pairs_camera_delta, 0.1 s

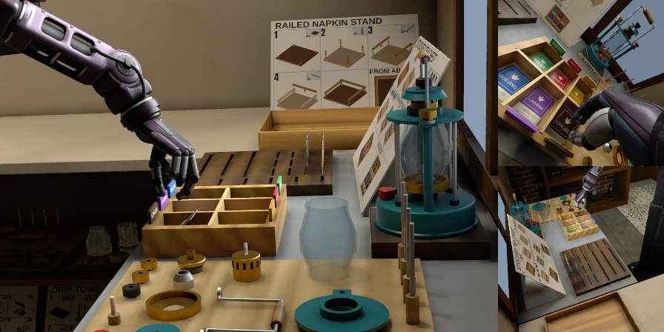R -122 40 1312, -7 99 14, 98 10 -17, 18, tips 13 24 104, 20 54 105, 6 55 105, -8 34 55, -18 32 50. Base. Camera 1263, -6 -97 -24

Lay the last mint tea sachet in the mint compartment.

position x=+16 y=-26 z=+27 rotation rx=+0.1 ry=-0.5 rz=-0.1 thumb thumb_x=+0 thumb_y=+0 thumb_z=+0 index index_x=+0 index_y=+0 index_z=+0 middle middle_x=+0 middle_y=+0 middle_z=+0 ring ring_x=+0 ring_y=+0 ring_z=+0 little little_x=+0 little_y=+0 little_z=-1 | base forward=+0 left=+0 turn_left=+0.0
